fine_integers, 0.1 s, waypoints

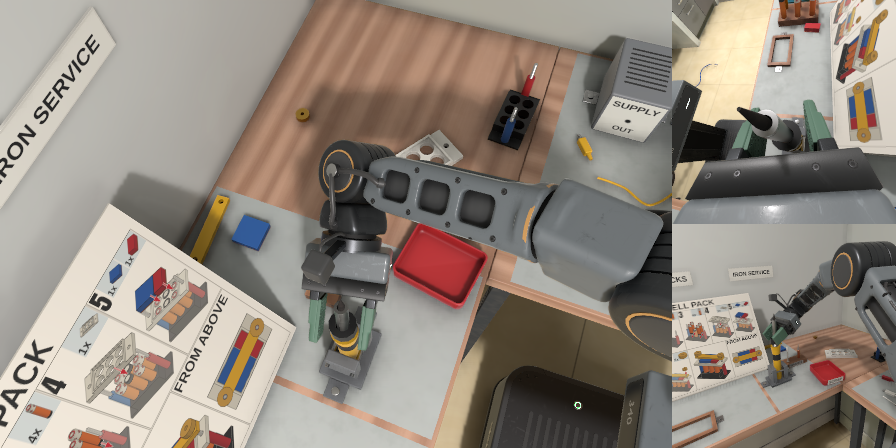R 574 14 187, -14 85 -51, 99 16 0, 46. Camera 480 141 828, 21 -36 -91, -94 -34 -8
57386,1382,18745,-14345,-16897,-8160,4631

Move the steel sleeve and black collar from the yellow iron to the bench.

57553,1300,20877,-16644,-16164,-8752,4631
